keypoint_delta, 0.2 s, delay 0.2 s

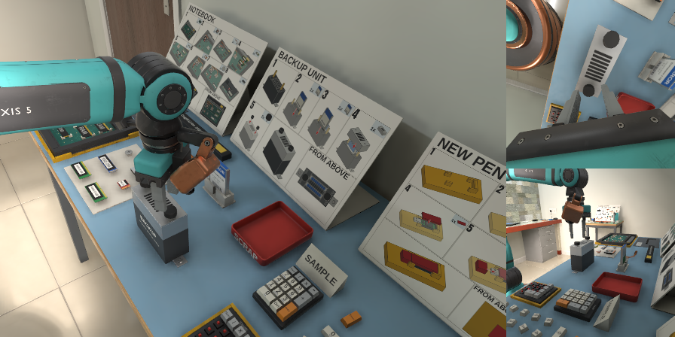R -123 492 513, 0 100 0, 29 0 96, 39. Camera 651, 5 63 78, 100 -8 0

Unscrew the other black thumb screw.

R506514493460500540540500457
